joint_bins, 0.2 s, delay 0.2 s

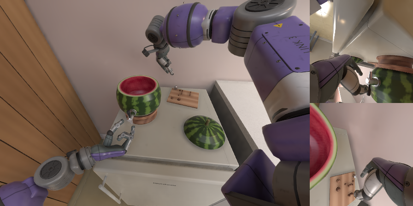R joints 143 45 -124 73 78 -80 28, 592 -416 186, -38 -42 -82, 92 -27 -29, 27, tips 15 17 124, 15 76 125, 6 43 74, -10 41 66. L joints 73 40 -76 111 133 -18 143, 441 -101 109, 48 -80 35, 51 58 63, 19, tips 16 -23 125, 15 -71 126, 6 -43 74, -10 -40 66. Torso joints 413. Base. Head -33 41. Camera 163 -46 452, 63 -41 -66, -55 -84 0

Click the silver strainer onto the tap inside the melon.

114 136 123 131 93 153 133 73 128 128 128 128 128 128 128 128 128 128 128 128 128 128 128 128 128 128 128 51 128 128 128 128 128 128 128 128 128 128 128 128 128 128 128 128 128 128
